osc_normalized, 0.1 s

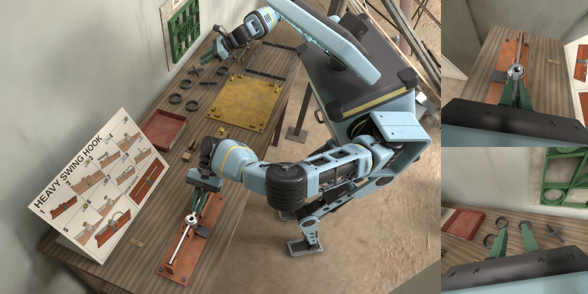R 514 -440 168, 81 -7 -58, -8 -100 0, 30. L 607 251 85, 37 64 -68, 86 -51 -1, 10. Base. Camera 604 755 1001, -9 -63 -77, -99 14 1

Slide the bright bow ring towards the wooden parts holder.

[0.000, 0.000, 0.000, 0.000, 0.000, 0.000, 0.46, -0.008, -0.014, 0.000, -0.007, 0.001, 0.008, 1.00, 0.000, 0.000, 0.000]
